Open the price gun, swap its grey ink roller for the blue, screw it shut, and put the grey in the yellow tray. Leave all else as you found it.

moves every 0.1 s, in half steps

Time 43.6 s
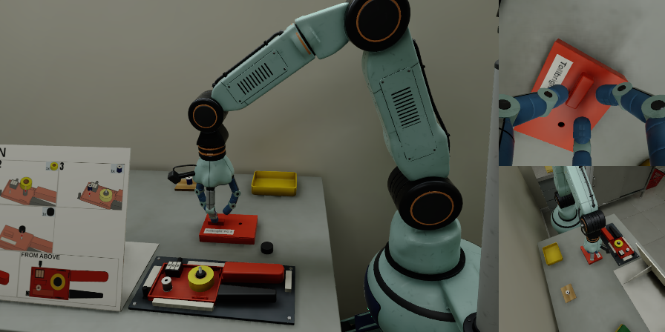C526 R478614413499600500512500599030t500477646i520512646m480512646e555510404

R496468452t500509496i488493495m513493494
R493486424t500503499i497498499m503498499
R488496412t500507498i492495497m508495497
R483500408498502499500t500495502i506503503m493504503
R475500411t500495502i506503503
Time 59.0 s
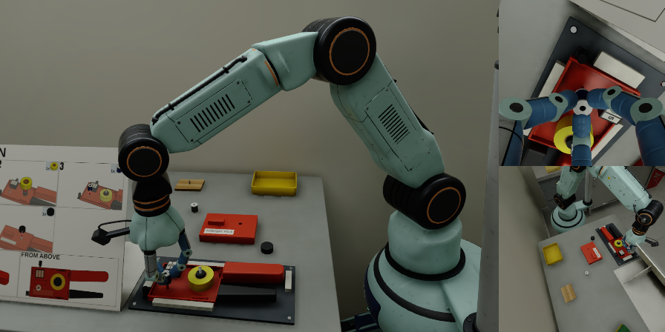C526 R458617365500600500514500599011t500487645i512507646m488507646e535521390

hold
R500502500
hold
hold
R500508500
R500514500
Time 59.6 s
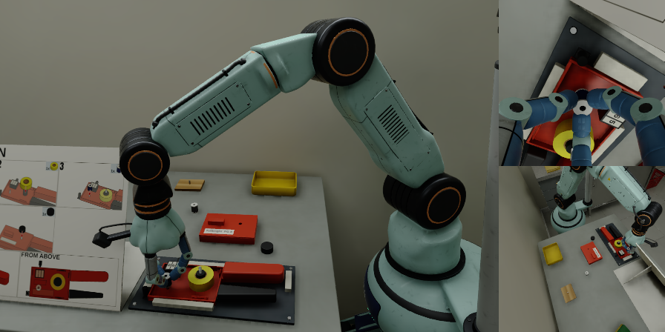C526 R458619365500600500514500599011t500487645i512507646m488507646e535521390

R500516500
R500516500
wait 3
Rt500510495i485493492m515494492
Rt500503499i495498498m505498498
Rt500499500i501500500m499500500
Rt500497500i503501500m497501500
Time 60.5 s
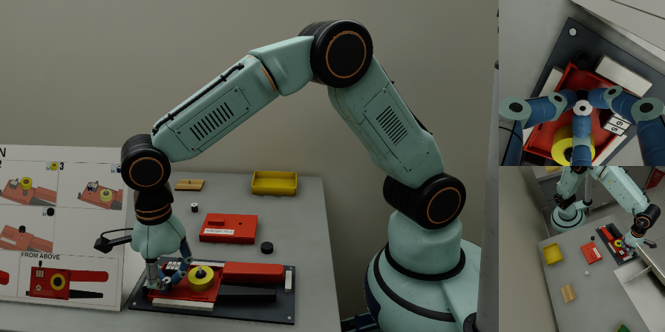C526 R458621364500600500514500599014t500486646i514508646m486507646e534522389

Rt500495500i504502500m496502500
Rt500493500i505503500m495503500
hold
hold
Rt500499501
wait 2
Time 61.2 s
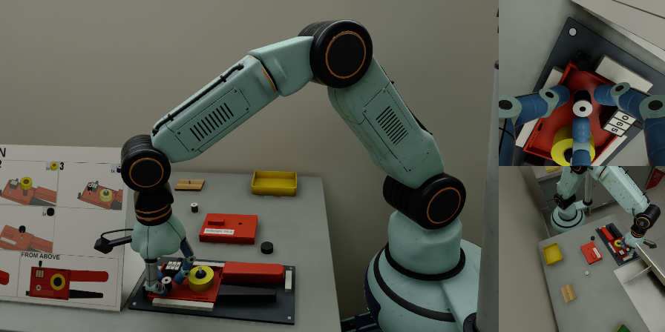C526 R458622365500600500514500599027t500478646i519510646m481510646e534522389

R500486500t500495500i504503500m496503500
R500470500
R503456503
R511450512t500498500
R529460534
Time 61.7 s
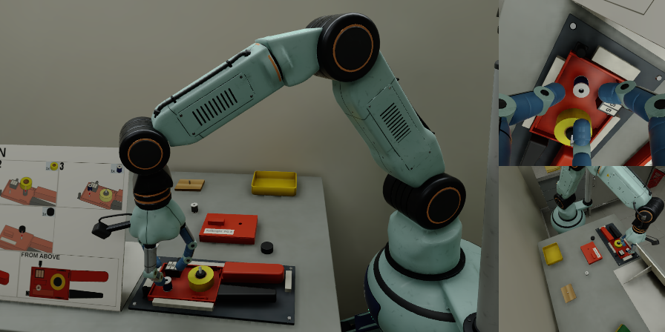C526 R459613366500600500514500599037t500473647i523513646m477513646e537519391

R549478557
R556492570500498500500
R555498577
R547500581
R539500587
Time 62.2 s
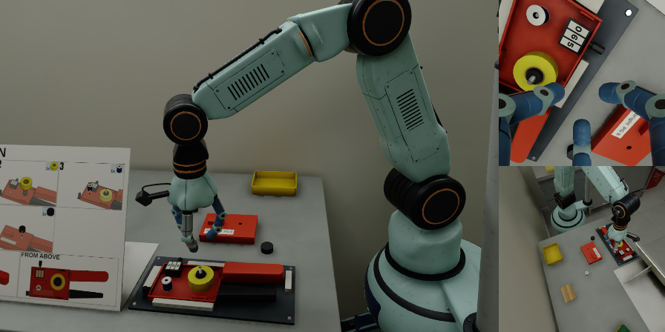C526 R472610385499600500513500599037t500473647i523513646m477513646e552511399

R531500591
R523500592501498498500
R515502588
R509504577
R505512556
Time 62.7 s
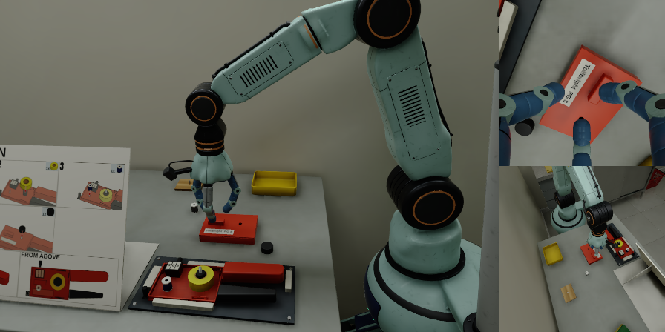C526 R478610409500600499512501599037t500473647i523513646m477513646e557509403

R502522535
R500518516
R499506504
hold
hold
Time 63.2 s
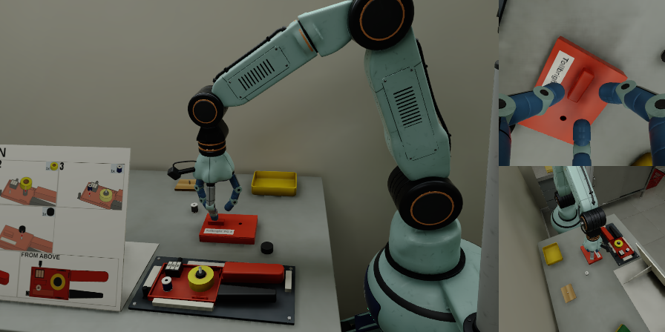C526 R478613414500600500512500599037t500473647i523513646m477513646e555509404

R500514500
R500530500
R500534500
R500526500
R500514500
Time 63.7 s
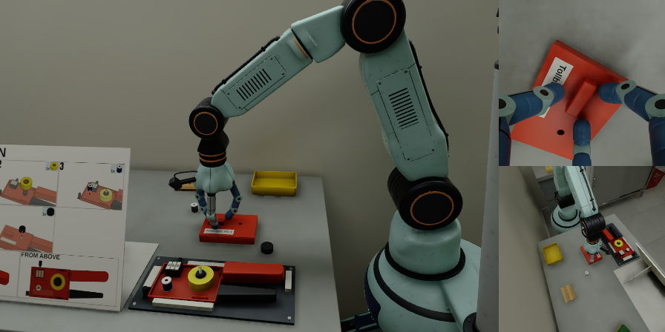C526 R478620414500600500512500599037t500473647i523513646m477513646e553511404

hold
hold
R500500500
Rt500506500i496498501m504498501
Rt500512500i490494501m509495501
Ri490494500m510494500
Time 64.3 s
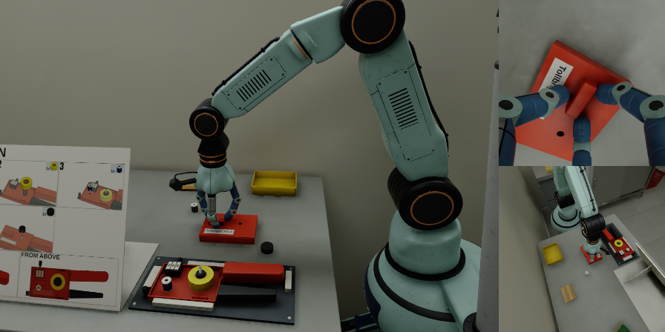C526 R478620414500600500512500599025t500481647i518511647m481511647e552511404

Rt500509496i488493494m512493494
Rt500520489i475486483m525485483
Rt500526484i472483478m528482478
R500496500t500527484i473482478m527482478
R500480500t500529481i477481479m524481478
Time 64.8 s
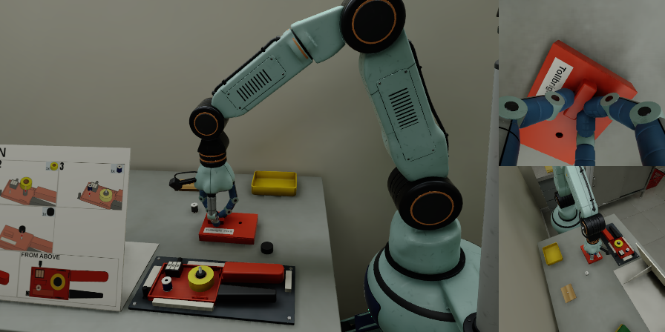C526 R478619414500600500512500599007t500484646i505508642m494508642e553511404

R498458499t500528482i477482478m524482478
R499434492i478482479m523482479
R501426477t500527484i478483480m522483480
R498450443t500526484i479483481
R492480410m521483481
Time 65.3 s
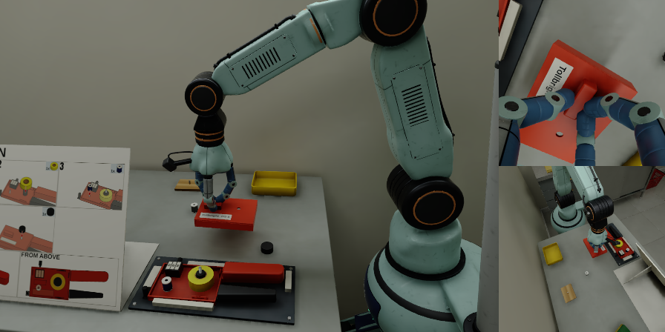C526 R478605405499600500512500599007t500484645i505508642m494508642e559508403

R482496397i480483481
R473500397t500525485i480483482
R458500403m521483482
R448500410
R443502421m520484482
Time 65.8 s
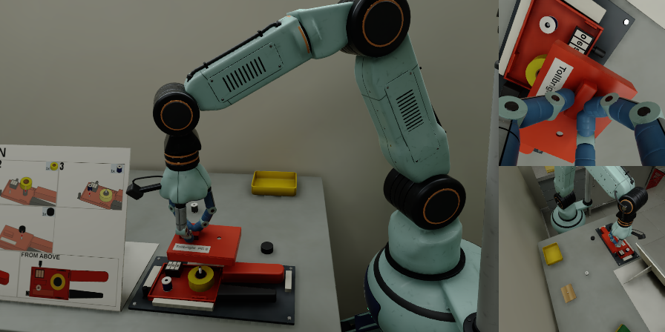C526 R468604378500600501512499599007t500484645i505508642m494508642e550512397

R446502437
R459508455
R476514475t500524486i481484483
R489512488m520484483
hold
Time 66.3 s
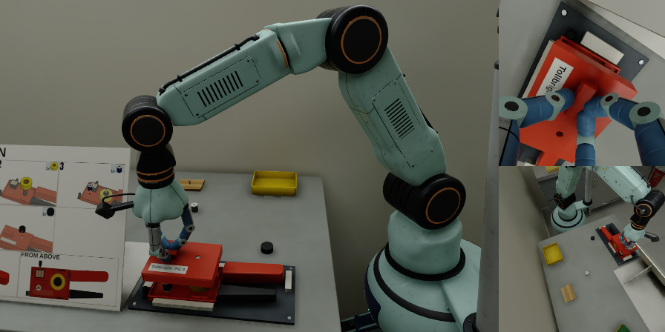C526 R460607369500600501512499599007t500484645i505508642m494508642e540517392

hold
hold
R497514503494498498500m519484483
R496530505491498495500
R496532505
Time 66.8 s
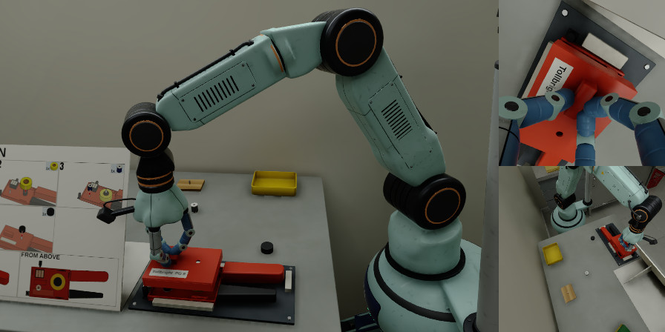C526 R460611370502600497511503599007t500484645i505508642m494508642e539518393

R499524502
R500518500
R500514500
R500512500
R500510500
